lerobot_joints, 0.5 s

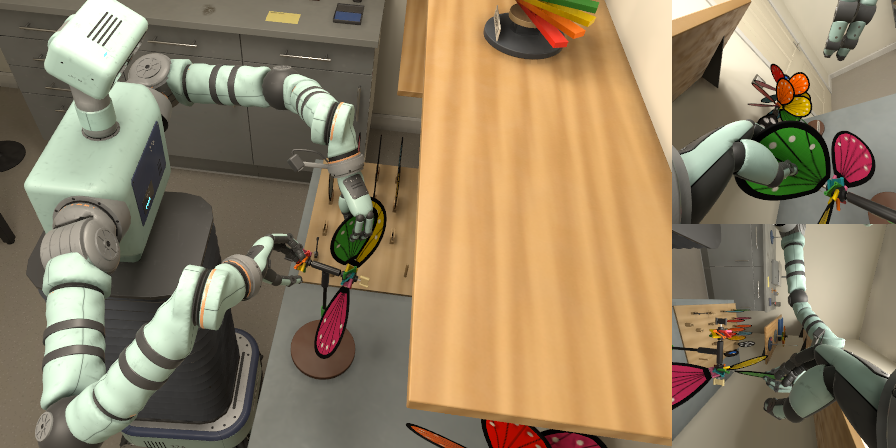R joints 26 79 18 117 140 -76 -43, 416 -284 1281, 70 22 -67, -8 97 23, 26, tips 13 20 104, 20 59 106, 5 58 105. L joints 101 14 -51 64 102 -86 43, 509 -166 1233, 1 -7 -100, -59 80 -6, 0, tips 13 -35 103, 20 -44 105, 5 -43 105. Torso joints 313. Base. Camera 480 -810 1994, -1 66 -75, 100 5 3
{"right_j1.pos": 25.6, "right_j2.pos": 79.0, "right_j3.pos": 18.2, "right_j4.pos": 116.7, "right_j5.pos": 139.6, "right_j6.pos": -76.4, "right_j7.pos": -43.3, "right_grip.pos": 32, "right_thumb_x.pos": 12.7, "right_thumb_y.pos": 20.3, "right_thumb_z.pos": 104.3, "right_index_x.pos": 19.9, "right_index_y.pos": 58.5, "right_index_z.pos": 105.5, "right_middle_x.pos": 5.4, "right_middle_y.pos": 58.3, "right_middle_z.pos": 104.8, "left_j1.pos": 101.2, "left_j2.pos": 14.4, "left_j3.pos": -50.9, "left_j4.pos": 64.3, "left_j5.pos": 101.6, "left_j6.pos": -86.1, "left_j7.pos": 42.5, "left_grip.pos": 0, "left_thumb_x.pos": 13.0, "left_thumb_y.pos": -34.5, "left_thumb_z.pos": 103.2, "left_index_x.pos": 19.7, "left_index_y.pos": -43.8, "left_index_z.pos": 104.8, "left_middle_x.pos": 5.1, "left_middle_y.pos": -42.6, "left_middle_z.pos": 104.7, "t1.pos": 313.3, "forward.pos": 0.0, "left.pos": 0.0, "turn_left.pos": 0.0}

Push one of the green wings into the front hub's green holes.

{"right_j1.pos": 25.5, "right_j2.pos": 79.0, "right_j3.pos": 18.3, "right_j4.pos": 116.7, "right_j5.pos": 139.6, "right_j6.pos": -76.4, "right_j7.pos": -43.3, "right_grip.pos": 32, "right_thumb_x.pos": 12.8, "right_thumb_y.pos": 20.1, "right_thumb_z.pos": 104.3, "right_index_x.pos": 19.9, "right_index_y.pos": 58.2, "right_index_z.pos": 105.1, "right_middle_x.pos": 5.3, "right_middle_y.pos": 58.5, "right_middle_z.pos": 104.9, "left_j1.pos": 99.1, "left_j2.pos": 14.6, "left_j3.pos": -49.3, "left_j4.pos": 64.6, "left_j5.pos": 102.2, "left_j6.pos": -84.8, "left_j7.pos": 36.6, "left_grip.pos": 0, "left_thumb_x.pos": 20.6, "left_thumb_y.pos": -79.4, "left_thumb_z.pos": 63.3, "left_index_x.pos": 12.6, "left_index_y.pos": -17.6, "left_index_z.pos": 87.7, "left_middle_x.pos": 2.3, "left_middle_y.pos": -16.3, "left_middle_z.pos": 83.0, "t1.pos": 313.3, "forward.pos": 0.0, "left.pos": 0.0, "turn_left.pos": 0.0}
